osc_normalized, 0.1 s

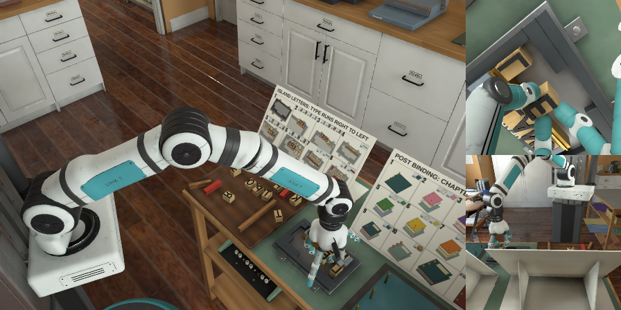R 695 -160 68, 0 0 -100, -37 93 0, 22, tips 0 -18 147, 104 -33 137, 11 16 147, -12 15 146, -104 -34 136. Base. Camera 288 -684 1057, 21 70 -68, 94 -33 -5

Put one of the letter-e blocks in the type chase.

[-0.001, 0.000, -0.022, 0.000, 0.001, 0.009, 0.91, 0.000, 0.000, 0.000, 0.000, 0.000, 0.000, 0.000, 0.000, 0.000, 0.000, 0.000, 0.000, 0.000, 0.000, 0.000, 0.000, 0.000, 0.000]
